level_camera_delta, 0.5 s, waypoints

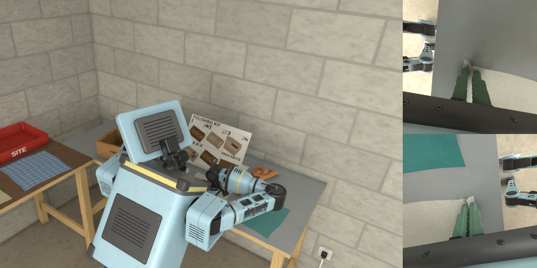R 116 1123 1291, 0 100 0, -54 0 -84, 2. L -60 1123 1413, 0 100 1, 53 -1 85, 10. Base. Camera 1137, 3 48 88, 100 -6 0

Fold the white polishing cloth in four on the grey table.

R500502500500499500499 L499503500499500500497 B500500500
